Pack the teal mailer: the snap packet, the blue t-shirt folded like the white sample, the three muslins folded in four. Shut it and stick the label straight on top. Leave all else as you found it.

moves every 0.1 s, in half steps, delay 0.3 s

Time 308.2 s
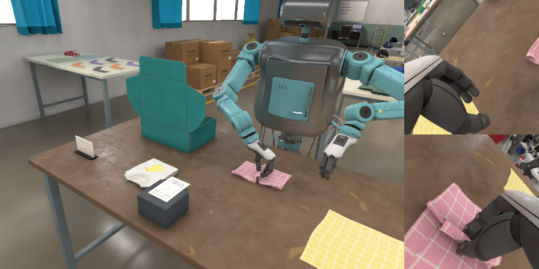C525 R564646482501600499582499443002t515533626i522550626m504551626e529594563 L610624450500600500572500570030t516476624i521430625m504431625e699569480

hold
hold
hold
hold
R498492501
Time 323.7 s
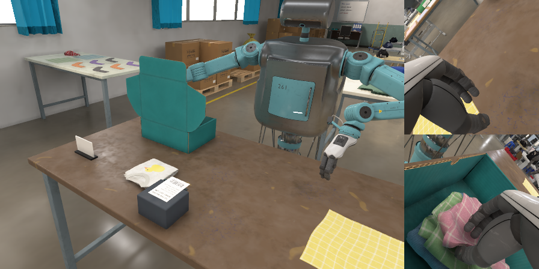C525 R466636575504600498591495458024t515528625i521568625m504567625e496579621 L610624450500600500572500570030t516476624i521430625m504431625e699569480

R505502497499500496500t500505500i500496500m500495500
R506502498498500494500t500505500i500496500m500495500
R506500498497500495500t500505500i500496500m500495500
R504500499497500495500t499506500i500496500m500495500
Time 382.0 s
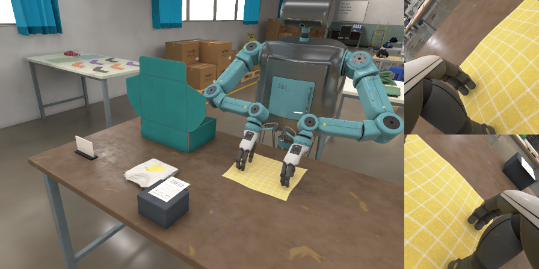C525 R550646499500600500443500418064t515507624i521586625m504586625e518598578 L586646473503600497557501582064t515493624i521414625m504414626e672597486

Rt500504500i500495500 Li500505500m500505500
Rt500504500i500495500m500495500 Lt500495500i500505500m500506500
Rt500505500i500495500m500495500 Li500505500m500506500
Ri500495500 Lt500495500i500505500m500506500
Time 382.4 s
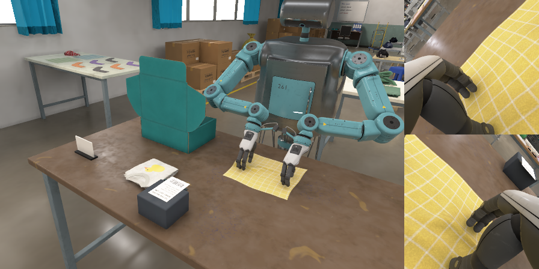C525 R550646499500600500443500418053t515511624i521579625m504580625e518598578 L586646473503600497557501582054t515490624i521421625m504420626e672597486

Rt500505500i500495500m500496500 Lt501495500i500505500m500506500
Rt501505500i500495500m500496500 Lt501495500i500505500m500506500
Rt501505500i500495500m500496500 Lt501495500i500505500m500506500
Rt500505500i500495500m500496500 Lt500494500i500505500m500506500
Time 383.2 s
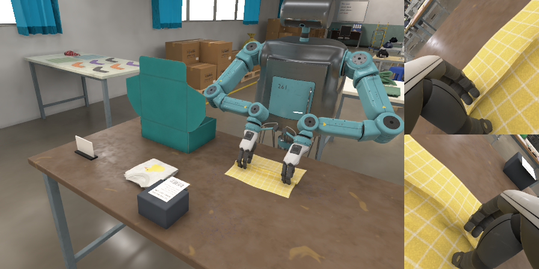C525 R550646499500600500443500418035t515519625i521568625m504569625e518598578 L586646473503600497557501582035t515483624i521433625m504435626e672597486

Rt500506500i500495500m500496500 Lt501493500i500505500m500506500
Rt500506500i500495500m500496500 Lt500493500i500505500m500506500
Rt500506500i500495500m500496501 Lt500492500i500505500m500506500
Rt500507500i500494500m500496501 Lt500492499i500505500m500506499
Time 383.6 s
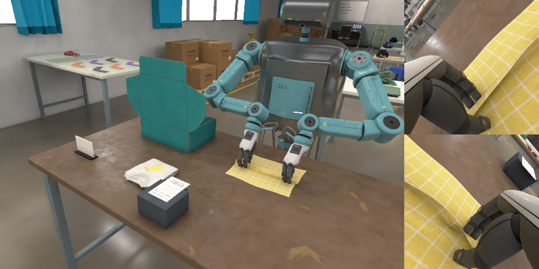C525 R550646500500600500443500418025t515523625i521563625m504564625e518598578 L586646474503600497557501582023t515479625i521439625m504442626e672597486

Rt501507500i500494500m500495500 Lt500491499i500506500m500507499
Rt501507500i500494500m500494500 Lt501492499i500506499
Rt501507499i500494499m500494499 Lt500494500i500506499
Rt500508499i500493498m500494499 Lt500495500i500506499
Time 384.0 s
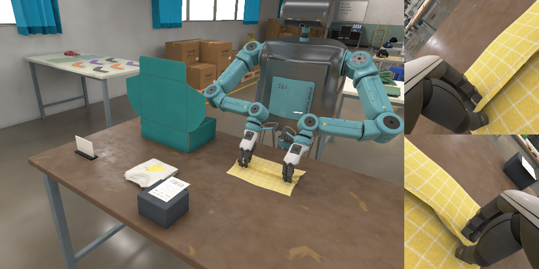C525 R550646500500600500443500418014t515529625i521557626m504560626e518598578 L586646474503600497557501582011t515473625i521445626m504449626e672597486

Rt500506499m500494499 Lt500496499i500503499
Rt500503499m500494500 Lt501487496i499508497m501505497
Rm500494500 Lt502480493i498511495m501507496
Rt500508498i499498499m500498499 Lt502478493i498511495m501508496
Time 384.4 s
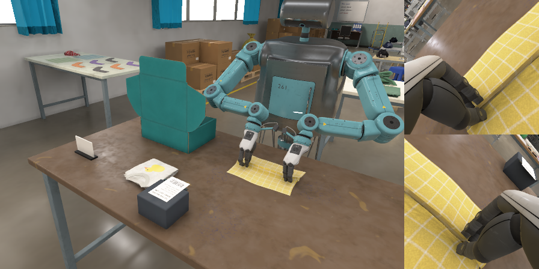C525 R550646499500600500443500418004t515533625i521551626m504554626e518598578 L586646473502600496557502582001t515467625i522449626m504452626e672597486

Rt500516496i499494498m500497498
Rt500522493i499490496m501496496
Rt500522492i499487494m501494496
Rt500522492 Lt502480493
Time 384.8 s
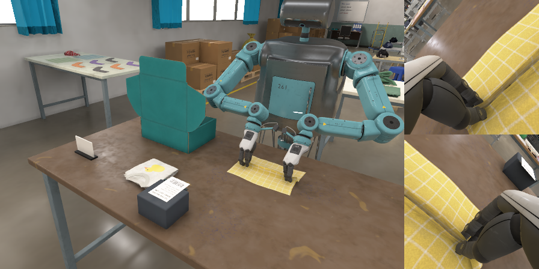C525 R550646499500600500443500418002t517533625i521549625m504550626e518598578 L586646473502600496557502582000t515467625i520452625m504453625e672597486

hold
Rt500522492i496488495
hold
hold
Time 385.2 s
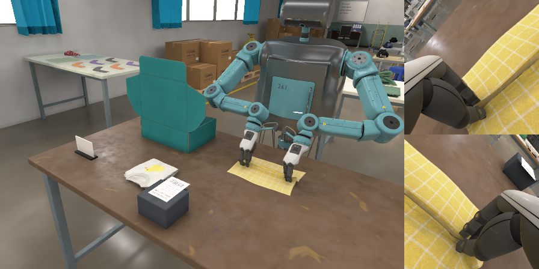C525 R550646499500600500443500418000t517536625i524550625m504551625e518598578 L586646473502600496557502582000t515465625i517451625m504453626e672597486

Ri498487494
R497504502 L503504498
R497494502 L502492499
R498478501 L503478501
R502458503500498500500 L506458506503500501500
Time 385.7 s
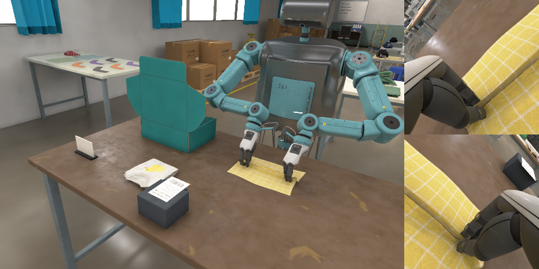C525 R550646499500600500443500418000t516536625i521550626m504550625e518598578 L586646473502600496557502582000t515465625i517451625m504453626e672597486

R507446507500496500500 L508446512504502502500
R507440510500494500500 L509440513505502504500
R507442510500492500500e484476491 L512442514505502504500e512476485
R510446515e486478490 L515446519e510478486
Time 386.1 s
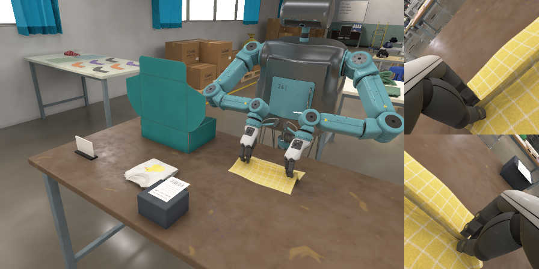C525 R550640500500600500444500417000t516536625i522551626m504550625e517597578 L587640474502600498557501582000t515465625i517451625m504453626e673595485

R515452522 L516452523500502500500e507484488
R518454526500498500500 L517454525e504486492
R518456526 L518456526500502500500
R518456526 L518456526
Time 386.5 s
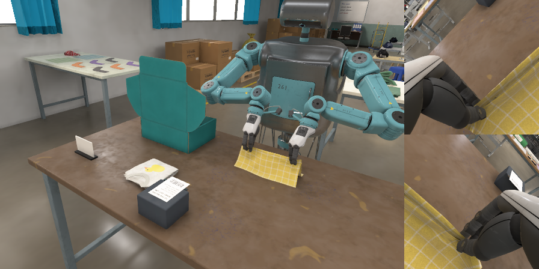C525 R552628503500600500447500415000t516536625i522551626m504550625e514592576 L589628478500600500559500581000t515465625i517451625m504453626e675591482

R518458526 L518460526
R518474526501498502500 L518474526
R520494530 L520494530
R521504531502500499500 L521504531
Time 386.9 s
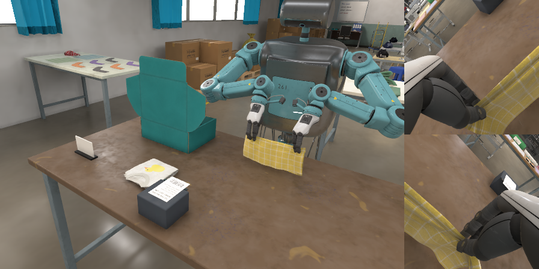C525 R556618508500600499448499415000t516536625i522551626m504550625e514590575 L593618484499600500560501580000t515465625i517451625m504453626e676588481

R520504530 L520504530
R513502520 L512502518
L504502507
L501502502502502499500
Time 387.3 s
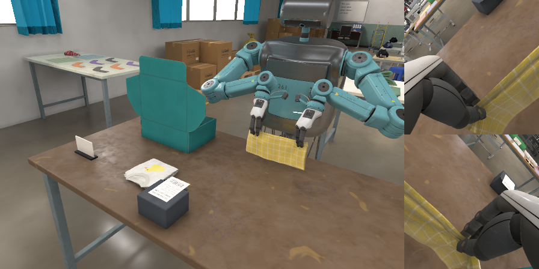C525 R560617515500600500448500414000t516536625i522551626m504550625e515591575 L597617490500600500560500580000t515465625i517451625m504453626e677589481

L500500500
hold
hold
hold
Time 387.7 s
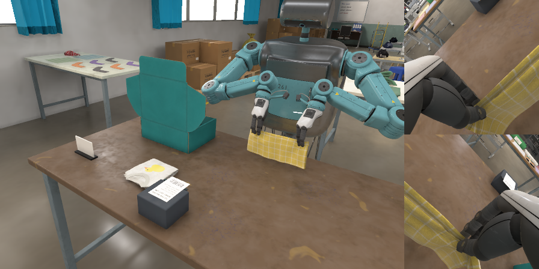C525 R562617517500600500448500414000t516536625i522551626m504550625e515592575 L599617492500600500560500580000t515465625i517451625m504453626e677589481

hold
hold
hold
hold
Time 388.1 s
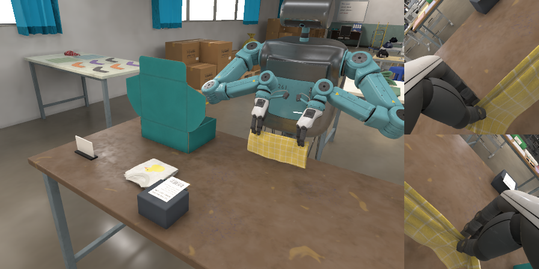C525 R562617517500600500448500414000t516536625i522551626m504550625e515592575 L598617492500600500560500580000t515465625i517451625m504453626e677589481

hold
hold
hold
hold
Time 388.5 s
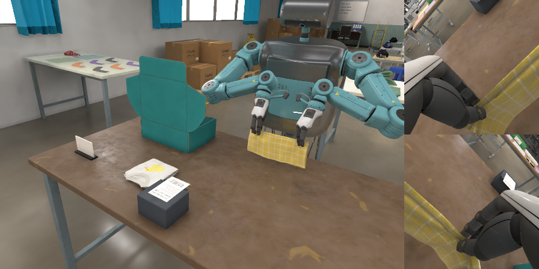C525 R562617516500600500448500414000t516536625i522551626m504550625e515592575 L598617492500600500560500580000t515465625i517451625m504453626e677589481

R499516498 L500516500
R498530497 L498530497
R491532487 L491532487
R484528477502500499500e493496504 L484526477502500499500
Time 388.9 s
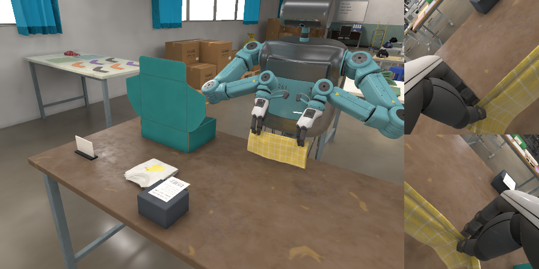C525 R562617516500600500448500414000t516536625i522551626m504550625e515592575 L598617492500600500560500580000t515465625i517451625m504453626e677589481

R481526472503500498500 L481526472503500498500
R480524470503500498500 L480524470503500498500e492496496
R480524470503500498500 L480524470503500498500
R480524470503500498500 L480524470503500498500
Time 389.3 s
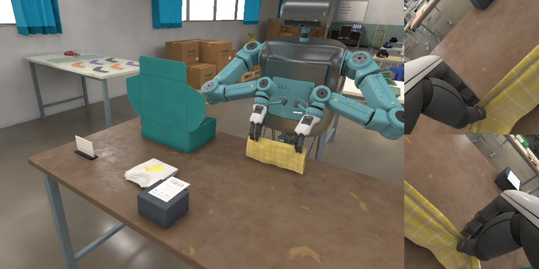C525 R559624513501600501448501414000t516536625i522551626m504550625e515593577 L596624489501600501560498580000t515465625i517451625m504453626e678591482

R481524472503500498500 L481524472503500498500
R481524472502500496500 L483524471503500498500
R481524472502500496500 L481524469503500498500
R481524472503500498500 L480524470
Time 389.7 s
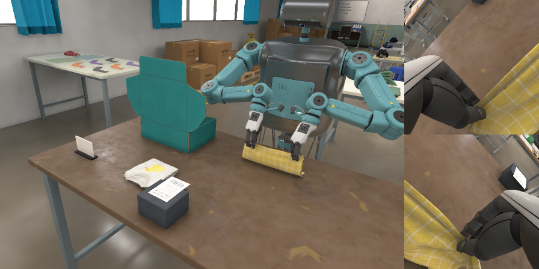C525 R555629507502600504448505415000t516536625i522551626m504550625e514593577 L592629482503600504560495580000t515465625i517451625m504453626e676591482

R480526470503500498500 L481526472502500499500
R480524470 L481526472503500498500
R481524472502500499500 L481524472503500498500
R481524472503500498500 L480524470503500498500
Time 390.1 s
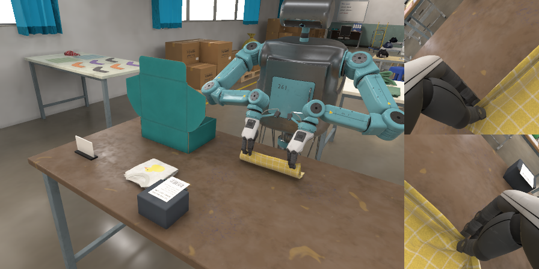C525 R551634501504600507448508415000t516536625i522551626m504550625e515593576 L588634476505600506560492580000t515465625i517451625m504453626e673591482

R480524470503500498500 L480524470504500499500
R480524470503500498500 L480524470
R481524472503500498500 L481524472502500499500
R480524475e505494487 L482524474503500498500
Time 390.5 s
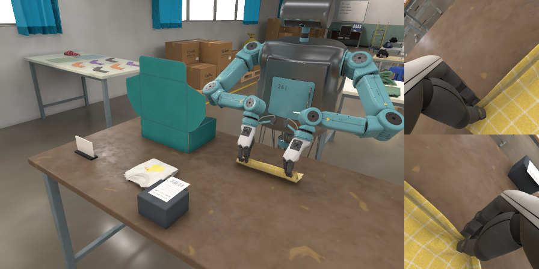C525 R547640495506599509449511415000t516536625i522551626m504550625e517593574 L584640470507599509560489579000t515465625i517451625m504453626e669592482

R489516483 L490514482
R496506493500500500500
L502500499
hold
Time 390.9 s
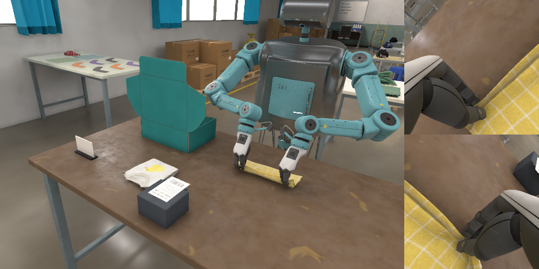C525 R543645489507599512449514415000t516536625i522551626m504550625e519592571 L580645464508599512560486579000t515465625i517451625m504453626e665593482

L500502500
hold
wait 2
L500502500
hold
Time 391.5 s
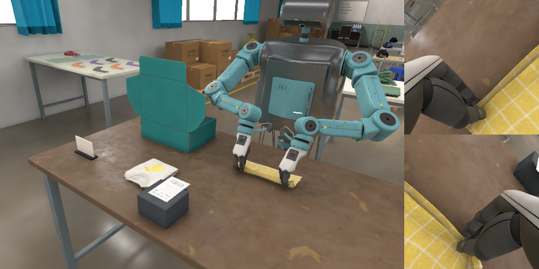C525 R543645489507599511449514415000t516536625i522551626m504550625e519592570 L580645464507599512560486579000t515465625i517451625m504453626e664593483

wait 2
R499500498498500501500t500518493i498489496m500496498 L499500498498500501500t502483494i502511496m500504497
R498500497t500506497i499501499m500505500 L498500497497500502500t501493497i503499499m500494499
R498500497497500502500t499493499i500514500m500515500 L498500497497500502500t500506499i502485501m500482499
R497500495495500503500t499488500i500518500 L498500497497500502500t500511500i502480501m500477502
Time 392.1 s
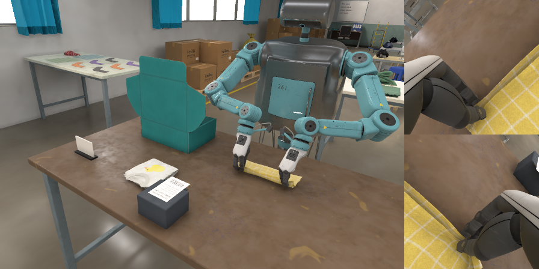C525 R543645489507599511449514415000t516536625i522551626m504550625e519592570 L580645464507599512560486579000t515465625i517451625m504453626e664593483

R497502495t499485500i500518499m500515500 L497500495495500503500t499513501i502481500m500484500
R497502495497500502500t499492501i500509500m500508501 L496502493495500503500t500508501i501490500
R496500493495498503500t500497500i500503500 L496502493497500502500t500503500i501497500e498494497
R496500493495498503500 L496500493497500502500
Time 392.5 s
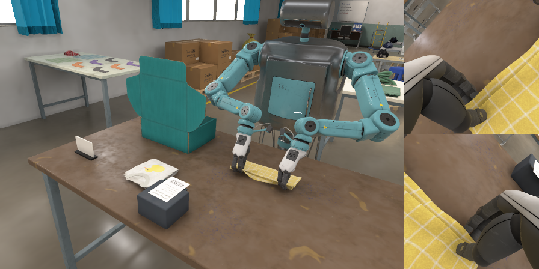C525 R542645488506599509449510415020t515529624i521564626m504564625e519592570 L579645463506599509560489579021t515471624i520436626m504434626e665593483

R496500493497500502500i500499500 L496498493495500503500i500501500
R496502493497500502500m500499500 L496500493
R493500490494500502500 L493500490497500502500
R491500487 L490500485495500503500
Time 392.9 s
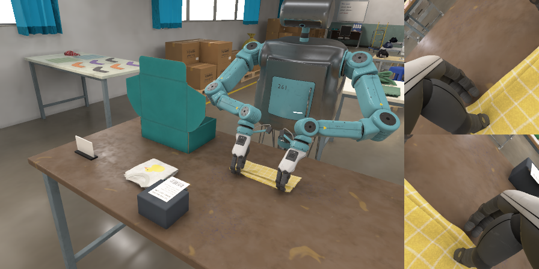C525 R541645486503600506449507414031t515524624i521570625m504570626e519592571 L578645462504600506560493580030t515476624i521430626m504431625e665593482

R490500485497500502500 L489500483495500503500
R489500483495500503500 L490500485497500502500
R490500485495500503500 L488500486497500502500
R491494487495500503500 L490494485495500503500
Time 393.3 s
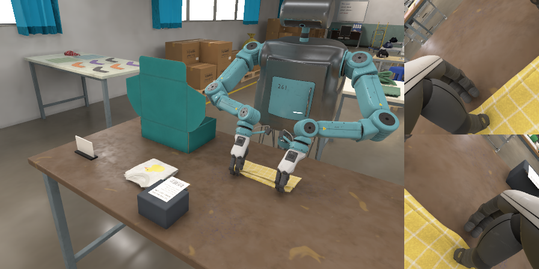C525 R539645484502600503449504414030t515524624i521569625m504569626e519593571 L576645459502600503560497580030t515476624i521431626m504431625e664593483

R496468491495500503500 L494468492493500504500
R501446497493500504500 L500446500493500504500
R501456502 L501458502
L501484502498500501500
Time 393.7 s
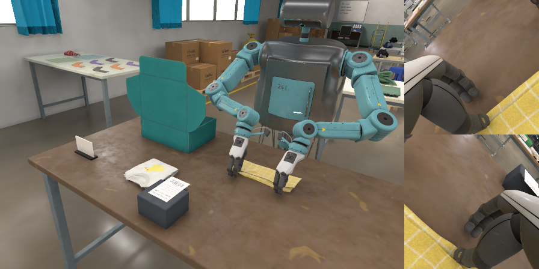C525 R537644481500600500449500414030t515524624i521569625m504569626e520592570 L574644456500600500560500580030t515476624i521431626m504431625e662593483

hold
hold
R504496502500488500500t500498500i500503500m500503500 L506498508500512500500t500503500i500497500m500497500
R511494505500474500500t500492500i500508500m500509500 L511494519501526497500t500508500i500491500m500491500
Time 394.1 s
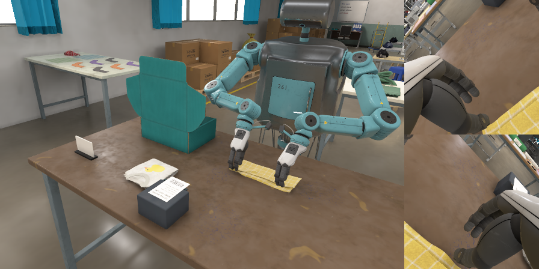C525 R537637481498600497449497414030t515524624i521569625m504569626e518590569 L574637456498600497560504580030t515476624i521431626m504431625e664591481

R512492507502466499500t500491500i500510500m500510500e479484512 L512492525501534497500t500509500i500490500m500490500
R513492505502466499500i500507500e478482510 L512492525502534499500
R511490505502468499500t500496500 L511492524502534499500m500497500
R513494505503468501500 L511492524502534499500
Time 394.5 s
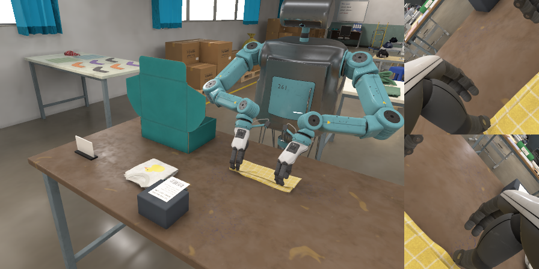C525 R539636481498600497460497409039t515520624i521574625m504574626e517590571 L576636459498600497569503572040t515481624i521425626m504425625e666590481

R511492505502466499500 L511492524502532499500
R512492507502466499500 L512492525502532499500e522478493
R512492507502468499500 L511492524502532499500
R513492505502468499500 L513492523502532499500
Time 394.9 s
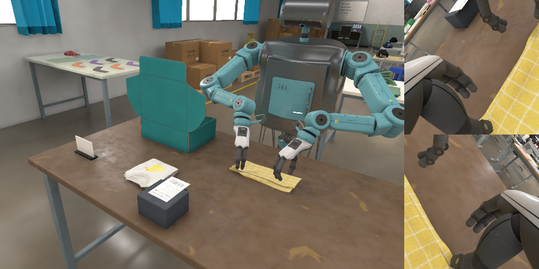C525 R542635482499600498483498401050t515515624i521579625m504579626e513586573 L578635464499600498585502552050t515485624i521420626m504421625e672588479

R513492505502468499500 L514494524502534499500
R511492505502470499500 L510492522502532499500
R507496503500480500500 L506494515502520499500
hold
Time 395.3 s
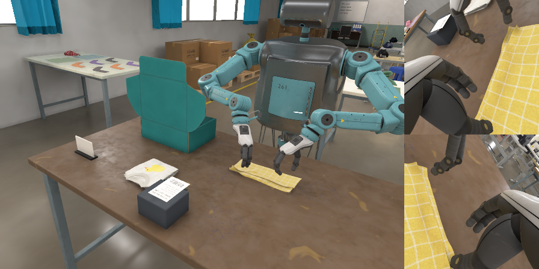C525 R544633484500600499507499400050t515514624i521579625m504579626e510584574 L581633469499600499595501531050t515485624i521420626m504421625e677584478

R500500500
hold
R500500500502498499500t500498500i500502500m500502500 L501502502500500500500t500503500i500498500m500498500
R505502497502488499500t500495500i500505500m500505500 L499502513500512500500t500505500i500495500m500495500
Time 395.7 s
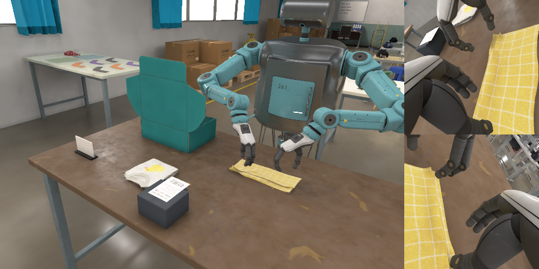C525 R545632484500600499519499402050t515514624i521579625m504579626e509582574 L582632472500600500598500519050t515485624i521420626m504421625e678582478

R511504495500476500500 L498504523500524500500t500505500
R513506494500470500500 L496504527500530500500
R513504494500468500500 L496504529500532500500
R512504492500468500500 L496506529500532500500
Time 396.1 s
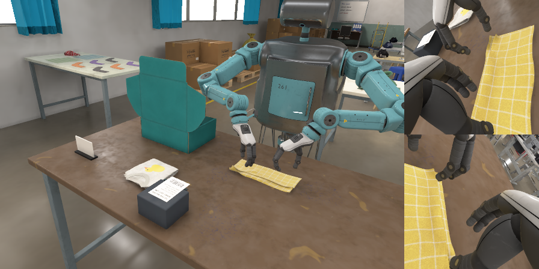C525 R546632484500600500525500403056t515512624i521582625m504582626e510582573 L582632474500600500599500513056t515488624i521417626m504418625e678582478

R512504492500470500500 L497506528500530500500
R512504492500470500500 L497506528500530500500
R513504494500468500500 L496504529500532500500
R513504494500468500500 L496504529500532500500
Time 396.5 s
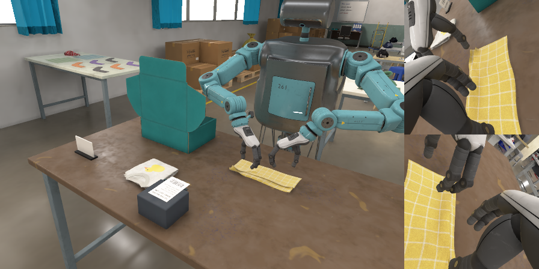C525 R549633482500600500547500412059t515510624i521584625m504584626e511581571 L581633480500600500600500490060t515490624i521416626m504416625e677581477

R514506493500470500500 L495506528502530499500
R518514490500474500500 L489514522502524499500
R524522489500480500500 L478520517500520500500
R528524488498482501500 L472524516500518500500
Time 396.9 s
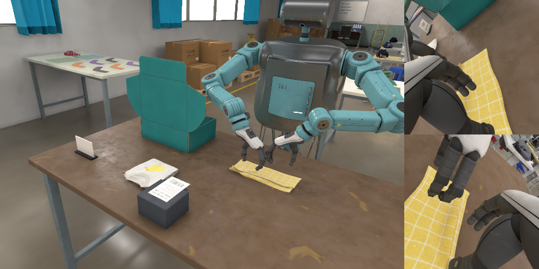C525 R551634481500600500566500425059t515510624i521584625m504584626e514581567 L581634486500600500595500467060t515490624i521416626m504416625e674582477

R528524488498482501500 L470524516500518500500
R527526486500482500500 L472526516500518500500
R527524486500484500500 L476524514500516500500
R517514493500490500500 L484514508500510500500
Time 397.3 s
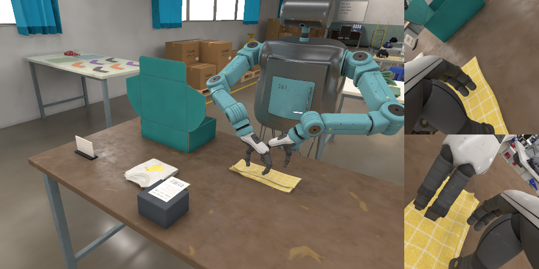C525 R556639479500600500577500436059t515510624i521584625m504584626e520582562 L576639490500600500588500453060t515490624i521416626m504416625e668584477

R506504498
hold
L500500500
R500502500 L500502500
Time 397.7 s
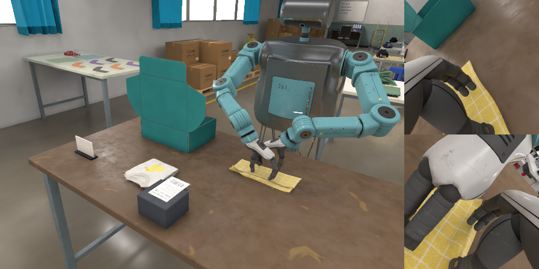C525 R561642477500600500582500443059t515510624i521584625m504584626e527584557 L572643492500600500584500445060t515490624i521416626m504416625e661586479

R499512503 L504512499498500501500e506500498
R499522506 L506522498498500504500e510504500
R501518504 L504518499
R501510502 L502512499
R500506500 L502508499
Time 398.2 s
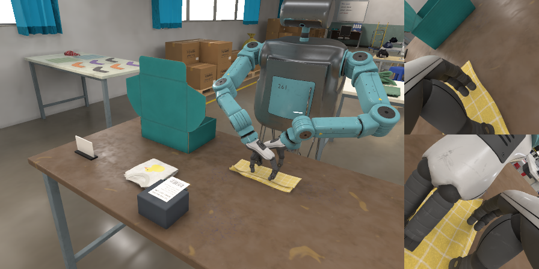C525 R561643477500600500582500443059t515510624i521584625m504584626e527584557 L572644492500600500584500445060t515490624i521416626m504416625e661586479

R500506500 L500506500
R500504500
hold
hold
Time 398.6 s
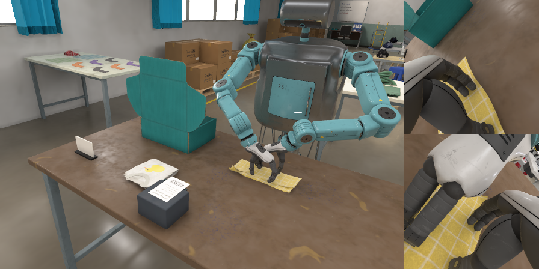C525 R561646477500600500582500443059t515510624i521584625m504584626e528585557 L572646492498600499584501445060t515491624i521416626m504416625e662587479

Rt500503500i500498500m500498500 Lt500497500i500501499m500501500
Rt500506500i500495500m500495500 Lt500493500i500504500m500505500
Li500505500
Rt500505500i500495500m500495500 Li500506500m500505500
Rt500504500i500495500m500495500 Lt500495500i500505500m500505500
Rt500504500i500495500m500495500 Li500505500m500505500
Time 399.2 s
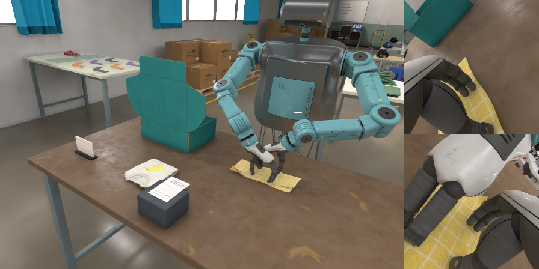C525 R561646477500600499582499443054t515513624i521581625m504582625e528586557 L572646492498600499584501445055t515488624i521417625m504418625e662587479

Rt500504500i500495500m500495500 Lt500496500i500505500m500505500
Rt500504500i500495500m500495500 Lt500496500i500505500m500505500
Rt500504500i500495500m500495500 Li500505500m500504500
Rt500504500i500495500m500495500 Lt500496500i500505500m500504500
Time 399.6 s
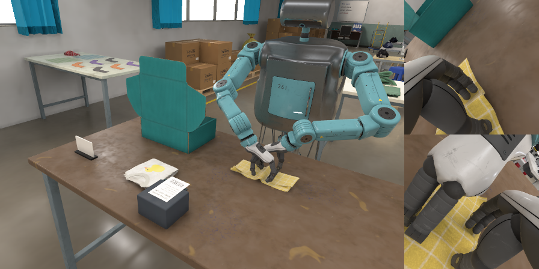C525 R561646477500600500582500443044t515517624i521575625m504576625e528586557 L572646492498600499584501445045t515484624i521423625m504424625e662587479

Rt500505500i500495500m500495500 Lt500496500i500505500m500504500
Rt500505500i500495500m500495500 Lt500496500i500505500m500504500
Rt500505500i500495500m500495500 Lt501496500i500505500m500504500
Rt500505500i500494500m500495500 Lt501496500i500505500m500504500
